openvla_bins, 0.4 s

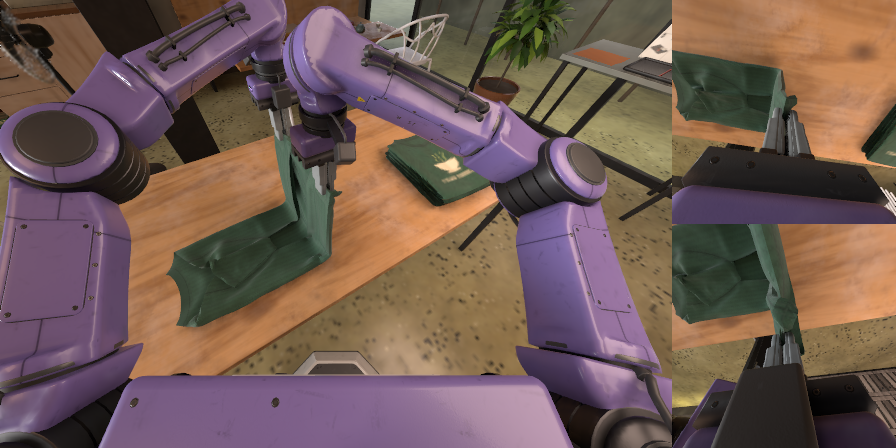R -22 -77 439, -3 60 80, 86 -40 33, 6. L -129 -221 541, -3 59 81, 86 -40 32, 8. Base. Head 0 54. Camera 590, 0 -58 -81

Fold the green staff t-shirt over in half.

101 134 107 133 134 124 16 100 134 108 133 135 122 15 128 128 128 128 128
